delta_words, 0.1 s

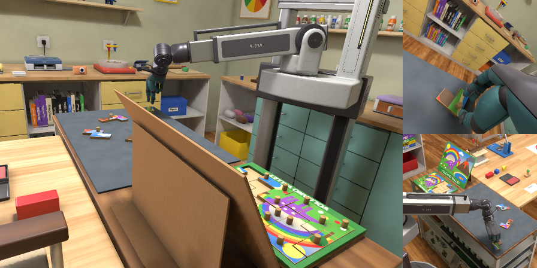R -191 298 1197, 0 100 -1, -35 0 94, 23, tips 15 29 122, 24 67 123, 7 67 123, -8 31 78, -18 32 70. Base. Camera 360, 3 34 94, 100 -9 0

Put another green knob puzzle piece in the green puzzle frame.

R left 3 down 7 away 4 tipaway 0 open 1t500500500i500501500r500500499l500500501 B500500500
